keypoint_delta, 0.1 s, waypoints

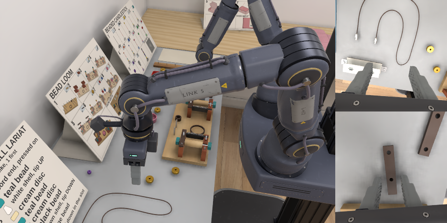R 172 791 1114, 0 100 0, 100 0 -9, 31. L -48 582 509, 0 100 1, 7 -1 100, 59. Base. Camera 813, 3 62 79, 100 -4 0

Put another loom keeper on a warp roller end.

R501507500498500502498501500 L500500500 B500500500
